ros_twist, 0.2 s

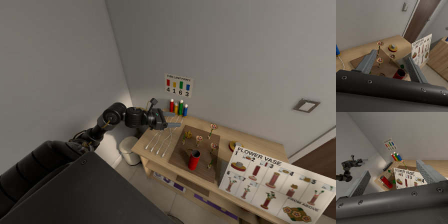R 500 -427 453, 53 85 -7, 79 -52 -33, 110. L 485 234 399, 71 -62 -33, -65 -76 5, 71. Base. Head 33 41. Camera 121 45 810, 63 41 -66, 54 -84 0

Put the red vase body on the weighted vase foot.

right_twist: {linear: {x: 0.000, y: 0.000, z: 0.000}, angular: {x: 0.00, y: 0.00, z: 0.00}}
right_gripper: {position: 0.110}
left_twist: {linear: {x: -0.026, y: -0.123, z: -0.185}, angular: {x: 0.34, y: 0.38, z: 0.02}}
left_gripper: {position: 0.071}
cmd_vel: {linear: {x: 0.000, y: 0.000}, angular: {z: 0.00}}
head: {pan: 0.00, tilt: 0.00}
